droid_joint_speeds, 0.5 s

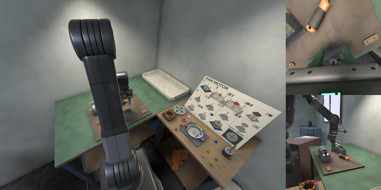R joints 5 32 98 0 50 12, 481 -103 955, 0 1 -100, -30 -95 0, 46. Torso joints 479. Camera -89 -29 1528, 71 -26 -66, -35 -94 0

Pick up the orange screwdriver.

[-0.08, 0.10, -0.17, -0.01, 0.07, -1.93, 0.58, 0.000]
